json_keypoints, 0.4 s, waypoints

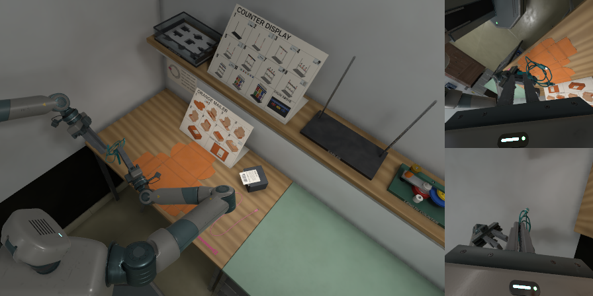R 611 -55 1143, 78 58 24, 19 14 -97, 5. L 579 6 1190, -30 -56 -78, 91 8 -40, 22. Base. Camera -154 -392 2308, 57 -10 -82, -1 -99 11
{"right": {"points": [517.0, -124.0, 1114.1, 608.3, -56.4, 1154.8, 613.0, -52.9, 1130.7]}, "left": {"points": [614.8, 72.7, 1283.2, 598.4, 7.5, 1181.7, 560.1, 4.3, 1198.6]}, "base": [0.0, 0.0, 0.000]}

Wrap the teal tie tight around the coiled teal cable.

{"right": {"points": [517.7, -124.1, 1113.7, 609.4, -56.3, 1152.3, 613.3, -53.3, 1132.9]}, "left": {"points": [556.0, 95.0, 1269.1, 566.2, 3.7, 1189.2, 526.0, 14.3, 1182.9]}, "base": [-0.1, -0.1, 0.000]}
